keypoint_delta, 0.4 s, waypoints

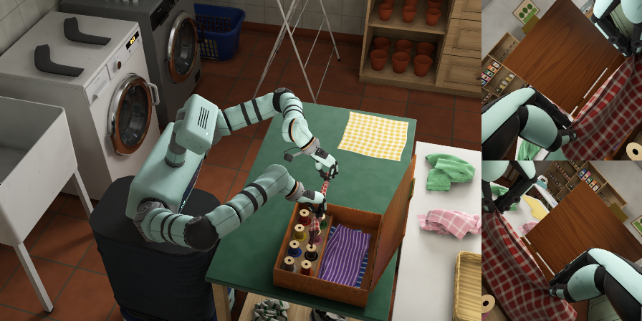R 173 1315 1116, 19 98 -2, 97 -19 -14, 0, tips 13 34 105, 20 41 105, 3 39 106. L 224 1312 1259, 17 98 -9, -87 20 45, 0, tips 14 -27 104, 17 -39 104, 2 -38 105. Base. Camera 1550, -4 69 72, 100 5 0

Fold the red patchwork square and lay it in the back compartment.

R499499501501501499501501499t502522490i496486493m501493496 L499500501501499499501499499t502482494i500512494m502506497 B502451499
